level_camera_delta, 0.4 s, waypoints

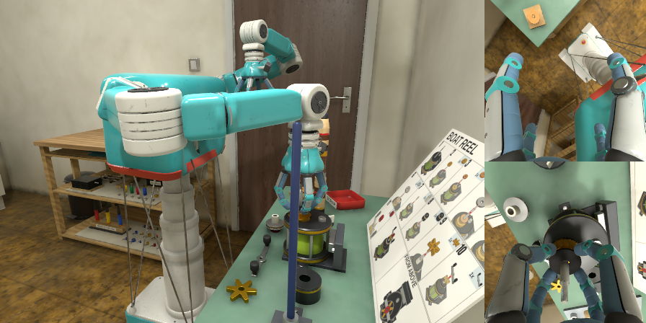R 120 252 559, -1 100 0, 10 0 -99, 37, tips 0 -25 123, 24 0 123, 0 26 123, -26 0 123. L 39 65 966, 0 100 0, -33 0 -94, 126, tips 0 73 123, 73 0 123, 0 -73 123, -73 0 123. Base. Camera 372, 0 27 96, 100 2 0

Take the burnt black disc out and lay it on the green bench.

R497439503500500500485t500507498i490500497m500492497r509500497 L500500500 B500500500
